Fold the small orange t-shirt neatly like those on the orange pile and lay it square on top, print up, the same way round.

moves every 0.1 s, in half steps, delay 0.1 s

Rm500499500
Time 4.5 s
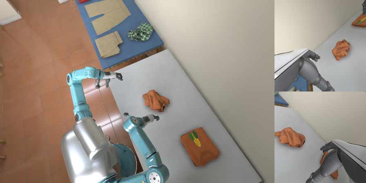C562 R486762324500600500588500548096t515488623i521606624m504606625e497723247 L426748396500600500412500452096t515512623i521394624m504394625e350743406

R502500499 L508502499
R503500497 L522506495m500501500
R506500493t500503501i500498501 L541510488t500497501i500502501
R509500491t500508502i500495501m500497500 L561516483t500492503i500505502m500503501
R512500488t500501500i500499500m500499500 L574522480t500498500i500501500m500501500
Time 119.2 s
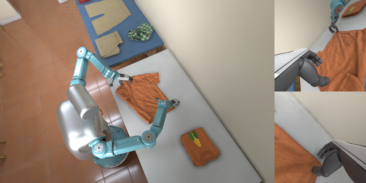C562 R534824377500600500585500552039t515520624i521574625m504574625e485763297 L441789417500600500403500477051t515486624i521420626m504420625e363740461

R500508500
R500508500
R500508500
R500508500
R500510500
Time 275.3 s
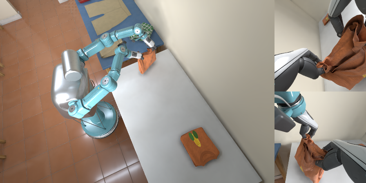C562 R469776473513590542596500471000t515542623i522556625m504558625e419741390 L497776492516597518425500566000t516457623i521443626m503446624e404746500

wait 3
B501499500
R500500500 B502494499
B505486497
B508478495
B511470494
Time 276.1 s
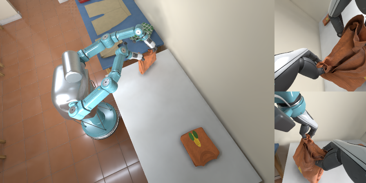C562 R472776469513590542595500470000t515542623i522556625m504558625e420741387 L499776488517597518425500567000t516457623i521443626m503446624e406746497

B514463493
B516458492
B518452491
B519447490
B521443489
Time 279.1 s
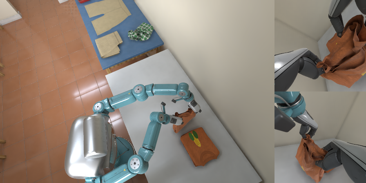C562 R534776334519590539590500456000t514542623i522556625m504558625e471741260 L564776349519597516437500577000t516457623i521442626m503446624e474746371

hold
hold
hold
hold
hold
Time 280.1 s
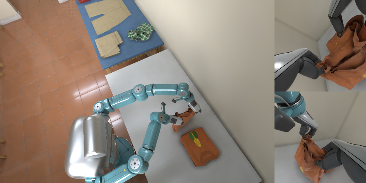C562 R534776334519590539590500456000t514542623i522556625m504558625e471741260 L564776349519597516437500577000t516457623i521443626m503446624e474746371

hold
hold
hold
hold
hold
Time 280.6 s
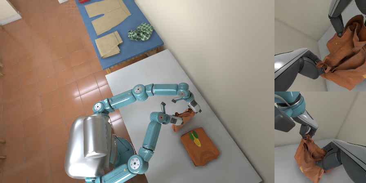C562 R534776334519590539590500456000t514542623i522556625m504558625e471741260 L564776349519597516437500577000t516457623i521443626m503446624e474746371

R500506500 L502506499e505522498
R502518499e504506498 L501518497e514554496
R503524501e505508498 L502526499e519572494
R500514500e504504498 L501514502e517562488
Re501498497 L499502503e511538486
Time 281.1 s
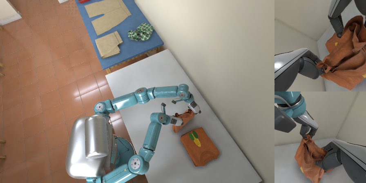C562 R535780334519590539590500456000t514542623i522556625m504558625e472742260 L565780348519597515437500577000t516457623i521443626m503446624e476755370

hold
L498496501
hold
R500500500
hold
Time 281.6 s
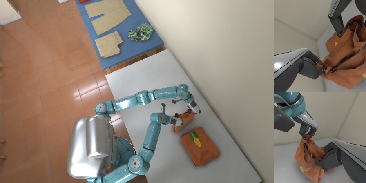C562 R534780334519590539590500456000t514542623i522556625m504558625e472742259 L564779349519597516437500577000t516457623i521442626m503446624e478760369

B502496500
B507486500
B514472499
B520460499
B523452499
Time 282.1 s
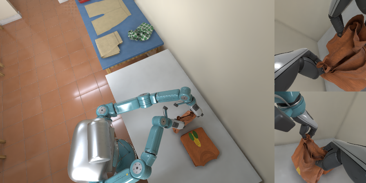C562 R538780326520590539590500455000t514542623i522556625m504558625e475742253 L569779341519597515437500577000t516457623i521442626m503446624e481760363

B524451499
B522454499
B518462500
B513473500
B506487500
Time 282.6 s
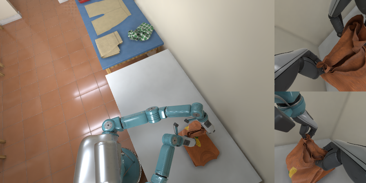C562 R551780300519590540589500455000t514542623i522556625m504558625e487742228 L581780315519597516437500578000t516457623i521442626m503446624e494760337

hold
hold
hold
hold
hold
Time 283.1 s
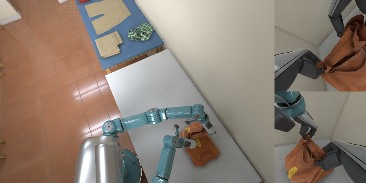C562 R551780299519590539589500455000t514542623i522556625m504558625e489742225 L582779314519597516437500578000t516457623i521442626m503446624e495760334

hold
hold
hold
R500500500
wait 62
R501502497 L501502497
R504504494e506508493 L504504494
R507506490499500498500e508514490 L507506490499500498500
R509508487e509514487 L509508487
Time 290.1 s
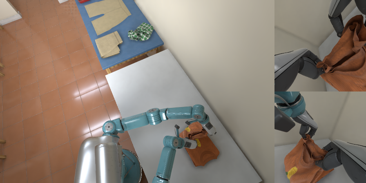C562 R552780298520590539589500455000t514542623i522556625m504558625e489742224 L582780313519597515437500578000t516457623i521442626m503446624e495760333

R510510484501502497500 L510510484499500498500
R511514482501502497500 L512514483499500498500
R511516482501502497500 L512514483498502496500
R510514482498502496500e510516482 L510514482
R510514484e509520487 L510514484497500497500
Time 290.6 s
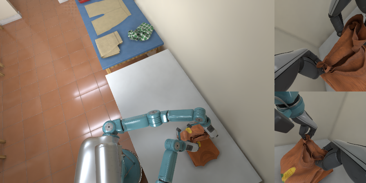C562 R555783294522589539589498454000t514542623i522556625m504558625e492745220 L585783309521597514437502578000t516457623i521442626m503446624e496760330

R510516484499502498500e509520485 L510514484
R510516482501502497500 L510516484498500496500
R509516485 L510516484
R509516485498500496500 L509516485499502498500
R509518485 L509516487497502499500
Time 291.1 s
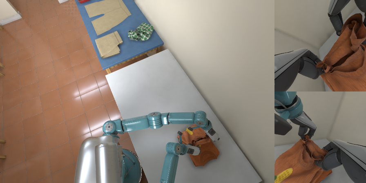C562 R557788290525589539588496453000t514542623i522556625m504558625e494749216 L588787305523596513438505578000t516457623i521442626m503446624e497762327

R509518485499502498500 L509518487497500497500
R509518487499502498500e505516491 L509518485
R508520488e507522490 L508520488499500498500
R508520488499502498500e505524487 L508520488497502499500
R508520488498502496500 L508522488497502499500
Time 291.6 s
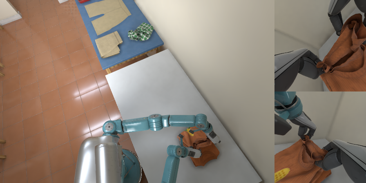C562 R560792286527589537588493452000t514542623i522556625m504558625e496753213 L590792301525596511438507578000t516457623i521442626m503446624e497763324

R508520488 L508520488498500496500
R506520489 L507518490498500496500
R505518491499502498500 L507518492
R504512494 L506514493
R502508495 L502508495
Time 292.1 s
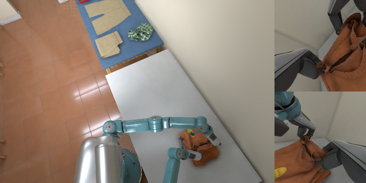C562 R562798283529589536587491451000t514542623i522556625m504558625e497756211 L592797298526596509439510578000t516457623i521442626m503446624e497765322

R501504497 L501504497
L500502500498500501500
hold
hold
hold
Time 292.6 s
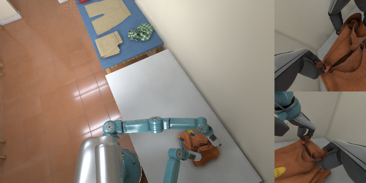C562 R562799283529589536587491451000t514542623i522556625m504558625e497757211 L592798297526596508439510578000t516457623i521442626m503446624e497765321

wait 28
R501502497499500498500 L501502497
R502504495 L503506497499500498500
R503508492499500498500 L504508494498502496500
R503512492499502498500e502516495 L505510491
R505514491498502496500e503522497 L506512489497502497500
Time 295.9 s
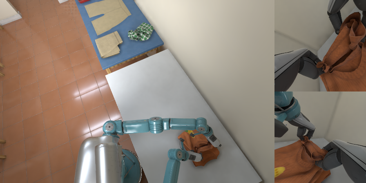C562 R563800282531588535586489451000t514542623i522556625m504558625e497757210 L593800297527596507440511579000t516457623i521442626m503446624e497766321

R506514489498502496500e503522492 L505514487
R505516487498502496500 L506518489497500497500
R505516487498502495500 L508516488496500495500
R506514489 L506514489496502495500
R504514489498502496500 L504516489497502497500
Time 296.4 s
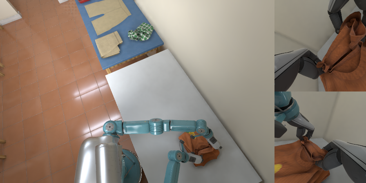C562 R564804278535588533585486449000t514542623i522556625m504558625e498762208 L594804293530595504441516579000t516457622i521442626m503446624e498767319

R503516488498502496500 L504518489497502497500
R503516488498502496500 L506518489
R506516489498502496500 L506516489498502496500
R504516489498502496500 L503514488498502495500
R502514490498502496500 L503518492
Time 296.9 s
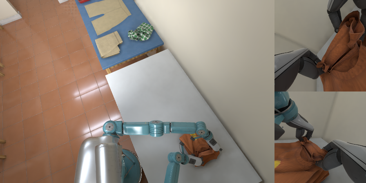C562 R565808275538587531584482448000t514542623i522556625m504558625e498764206 L596808290533594501442519579000t516457622i521442626m503446624e498766315

R503512492498502496500 L504516494498500496500
R501508493 L503508492
R500506496 L500508496499500498500
L501502497
R502502499
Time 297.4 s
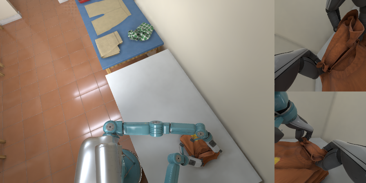C562 R566811274540587530583480447000t514542623i522556625m504558625e498765205 L596811288535594500443522579000t516457622i521442626m503446624e497771316

hold
R500500500
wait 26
R498500501
R498500505 L498500505 B501499500
R495500509 L496500511 B502496500
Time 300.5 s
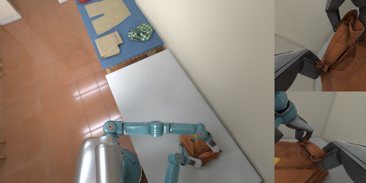C562 R566811274540587530583480447000t514542623i522556625m504558625e498766205 L596811288535594500443522579000t516457622i521442626m503446624e497771316

R493500514 L493502514 B503493500
R490500518 L491500515 B504491500
R489500520 L489502520 B505490500
R488500523 L487502525 B506489500
R487500525 L487500525 B507487500
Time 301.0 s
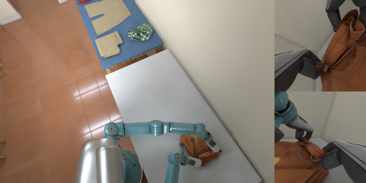C562 R566811274540587530583480447000t514542623i522556625m504558625e499766205 L596811289535594500443522579000t516457622i521442626m503446624e498778319

R486500526 L486500526 B507487500
R486500526 L487500525 B507487500
R487500525 L486502526 B506488500
R487500524 L488502523 B506488500
R488500521 L489500520 B505490500
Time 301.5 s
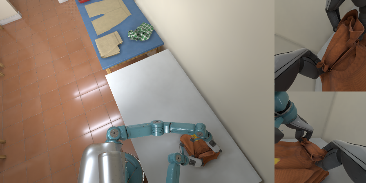C562 R566811274540587530583480447000t514542623i522556625m504558625e502766204 L596811288535594500443522579000t516457622i521442626m503446624e499784321

R490500518 L490500518 B504491500
R493500514 L492500517 B503493500
R493500510 L495500509 B502496500
L498500505 B501498500
hold
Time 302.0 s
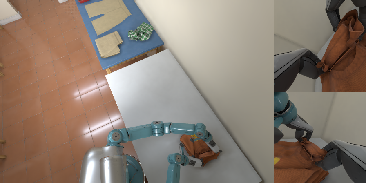C562 R566811273540587530583480447000t514542623i522556625m504558625e503766204 L596811288535594500443522579000t516457622i521442626m503446624e500786320

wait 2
L500500500
hold
R500502500501500502500 L500502500501500502500
R502504499500500504500e499514498 L502506499502500504500
R502506499499500507500e499518498 L501506497504500505500
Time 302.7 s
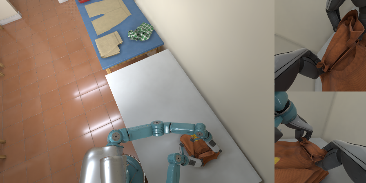C562 R566811274539587530583481447000t514542623i522556625m504558625e503766204 L596811289535594500443521579000t516457622i521442626m503446624e500786320

R503508497500498509500e501514497 L501508497505498506500
R502508499500498509500 L501508497506498508500
R503508497500498509500 L503508497506498508500
R501508497500500509500 L503508497505500506500
R501506497501500506500 L502508499502500505500
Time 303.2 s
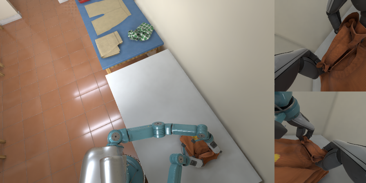C562 R566813273532590530585487448000t514542623i522556625m504558625e503769203 L596813288529596505441514579000t516457622i521442626m503446624e502783317

R502504499500500504500 L502504499502500504500
R502504499 L502502499503500503500
L500502500
L500502500500500500500
hold
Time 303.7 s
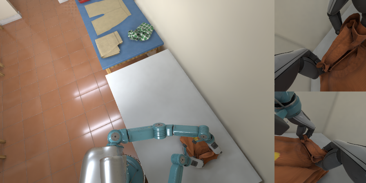C562 R566814273529591530585490448000t514542623i522556625m504558625e503769204 L596814288525596507440510580000t516457622i521442626m503446624e503780314

hold
L500500500
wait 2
L502500499t504469483i498527487
R502500499t502508497i499493497m500497499 L503500497t502478490i499520491m502506497
R504500498t501497500i499501499m500501500 L504500494t500498498i499506497m502497500
R505500498t501493501i499502500 L504500494t499507501i498500499m501497501
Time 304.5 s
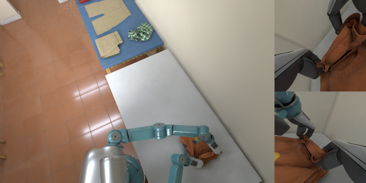C562 R566814273529591530585490448000t514542623i522556625m504558625e503769204 L597814288526596507440510580000t516457623i523443626m503446624e503780314

R506498495t501487501i500509500m501508500 L504500494t499514502i495492500m500491501
R506498495t500491501i500505501m500503501 L504498494t500511502i498495500m500495501
R505500498t500489500i500507500m500507500 L505500496t500513501i499491500m500492500
R505500498t500497500i500502500m500502500 L505500496t500503500i500498500m500498500
R505500498t500494500i500506500m500507500 L504500494t500506500i500494500m500494500
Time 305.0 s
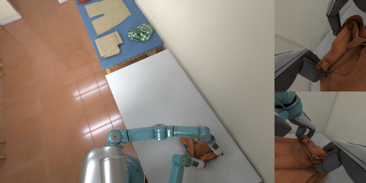C562 R568814272529591530585490448019t515529624i521564626m504563625e503769203 L598814286525596507440510580018t515470624i521437625m504437625e503778312

R506500495t500499500i500502500m500502500 L504498494t500501500i500498500m500498500
R506500495t500494500i500507500m500507500 L504498494t500507500i500493500m500493500
R506498495t500498500i500502500m500502500 L505498496t500502500i500498500m500498500
R507498497t500493500i500507500m500507500 L506500495t500506500i500493500m500493500
R505500498 L504500494t500505500
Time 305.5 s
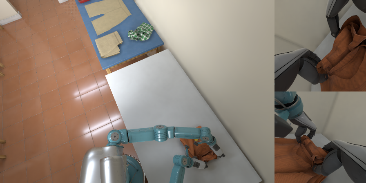C562 R569814271529591530585490448032t515523624i521571625m504571625e503769203 L599814285526596507440510580032t515477624i521430625m504430625e504776309

R504500498i500504500 L502498495
hold
hold
hold
hold
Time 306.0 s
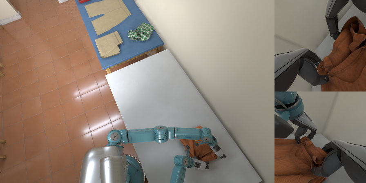C562 R570814270529591530585490448042t515519624i521575625m504576625e503769203 L599813284526596507440510580042t515482624i521425625m504425625e505774308

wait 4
L502502499499500498500
R499502498501500497500 L502502499497500497500
R500502496499502494500 L503502497496502495500
R501502493498504490500 L504500494495502494500
R501502493499504492500 L504500494494502492500
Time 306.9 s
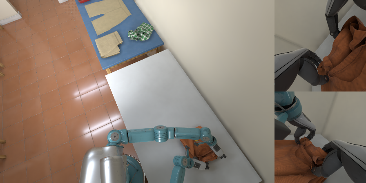C562 R571814270532590530584487447042t515518624i521575625m504576625e503769202 L600814283528596504441514580042t515482624i521425625m504425625e504776309

R502502490499504492500 L504502494494502492500
R502500490499502494500 L505500491497502493500
R502500490499502494500 L504500489498502495500
R504500489500504496500 L505500491496502495500
R502500490500504496500 L505500491496502495500
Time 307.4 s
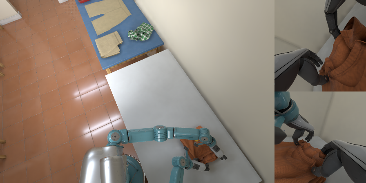C562 R571814267539588528582481445042t515518624i521575625m504576625e504770201 L601814281534594500444520580042t515482624i521425625m504425625e503780310

R502500490500502496500 L503500492498502495500
R504500489500502496500 L504500489498502495500
R502500490 L505500491
R503498492 L503498492499500498500
R503498492500502500500 L502498495
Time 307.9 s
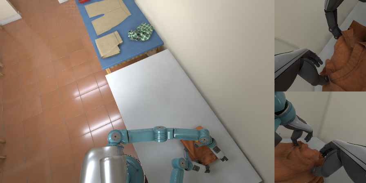C562 R572814265542587527580479443042t515518624i521575625m504576625e504770199 L602814279538593497446524580042t515482624i521425625m504425625e503781309

R502498495 L503500497
hold
hold
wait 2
R502500495499500498500 L501500497499500498500
R505500491498502496500 L503500492498502496500
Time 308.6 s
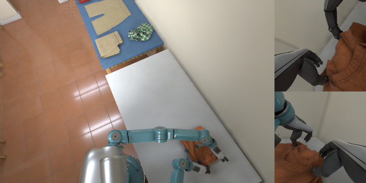C562 R573813264542587527579479443042t515518624i521575625m504576625e504770198 L603813278538592497446525580042t515482624i521425625m504425625e504780308

R509500485496504495500 L506500489496502495500
R509500481496504495500 L507498486495502494500
R507498481498502495500 L505498487495502494500
R505496487498502496500 L504496489496502495500
R506488493 L501490493
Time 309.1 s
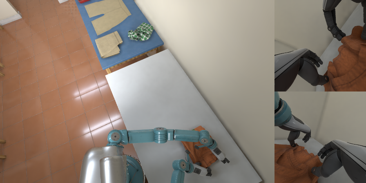C562 R574813260546585524577475442042t515518624i521575625m504576625e505770196 L604813275542590494448530580042t515482624i521425625m504425625e504781307

R504480498501500502500 L499484498502500499500
R500474500 L498478501503500501500
R498470501502498504500 L498472501503498503500
R499474503502496504500 L496476502503498503500
R497482503502498504500 L496482502503498503500
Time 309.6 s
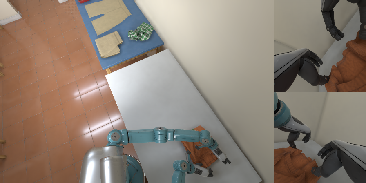C562 R575808259545586524577475441042t515518624i521575625m504576625e505767195 L604808274542590494448529580042t515482624i521425625m504425625e504779307

R496490506502498505500 L495488504504498505500
R496492511502498505500 L493490510505498506500
R494494516503498507500 L491492513506498508500
R490494522504498509500 L490492516507498510500
R488496523502496510500 L488494521509498509500
